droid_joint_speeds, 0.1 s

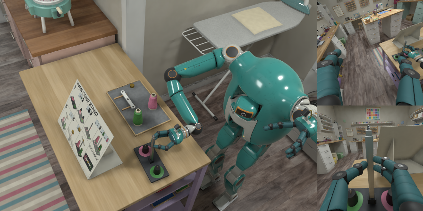R joints 77 39 -94 105 -21 -95 -157, 592 -109 966, 99 -13 0, -13 -99 1, 11, tips 0 -14 144, 12 14 146, -12 14 146. L joints 32 87 45 137 -89 87 -64, 355 298 1314, 90 -24 -38, -35 -89 -28, 126, tips 0 75 145, 12 -74 147, -12 -74 147. Torso joints 478. Base. Camera 1137 537 2207, -43 -51 -75, -81 58 7

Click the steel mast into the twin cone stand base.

[-0.03, -0.02, -0.02, -0.04, -0.03, 0.01, 0.03, 1.00, 0.000, 0.000, 0.000, 0.000, 0.000, 0.000, 0.000, 0.000, 0.000, 0.00, 0.00, 0.00, 0.00, 0.00, 0.00, 0.00, 0.00, 0.000, 0.000, 0.000, 0.000, 0.000, 0.000, 0.000, 0.000, 0.000, 0.000, 0.000, 0.000, 0.00]
